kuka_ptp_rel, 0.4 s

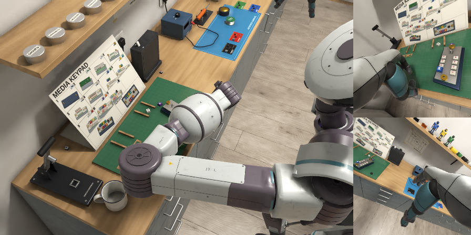R joints 102 132 -47 130 112 -70 12, 327 -561 405, 0 0 -100, 100 -9 0, 119, tips 21 -14 152, 30 130 154, 6 130 155. L joints 113 19 -100 126 53 -114 138, 557 -38 72, 7 3 -100, -83 -56 -7, 10, tips 25 -36 133, 26 -80 135, 9 -54 92. Torso joints 440. Camera 262 696 1097, 27 -58 -77, -90 -43 1

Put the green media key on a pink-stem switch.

R: PTP_REL {A1 -0.11, A2 -0.09, A3 -0.13, A4 0.04, A5 -0.16, A6 0.09, A7 0.08}
L: PTP_REL {A1 7.52, A2 -3.25, A3 -9.48, A4 -3.74, A5 18.66, A6 2.80, A7 25.79}
L: GRIP(10.8)
SET_torso({t1 0.9})
